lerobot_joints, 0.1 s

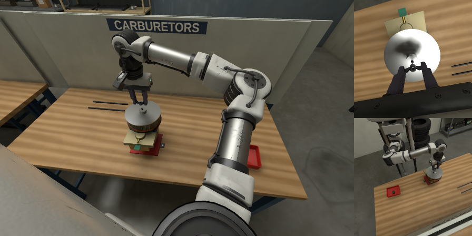R joints 4 103 -79 98 -76 98 -102, 586 367 250, 0 1 -100, -32 95 1, 35. Torso joints 646. Base. Head 26 47. Camera 242 35 638, 61 30 -73, 44 -90 0
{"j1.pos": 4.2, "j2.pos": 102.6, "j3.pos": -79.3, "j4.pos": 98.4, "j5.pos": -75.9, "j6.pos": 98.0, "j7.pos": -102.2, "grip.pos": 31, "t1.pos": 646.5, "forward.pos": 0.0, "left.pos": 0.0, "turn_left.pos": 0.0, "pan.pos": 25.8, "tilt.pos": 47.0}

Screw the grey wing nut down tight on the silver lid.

{"j1.pos": 4.6, "j2.pos": 101.7, "j3.pos": -80.2, "j4.pos": 99.3, "j5.pos": -76.9, "j6.pos": 97.0, "j7.pos": -102.0, "grip.pos": 0, "t1.pos": 646.5, "forward.pos": 0.0, "left.pos": -0.1, "turn_left.pos": 0.0, "pan.pos": 25.9, "tilt.pos": 46.9}
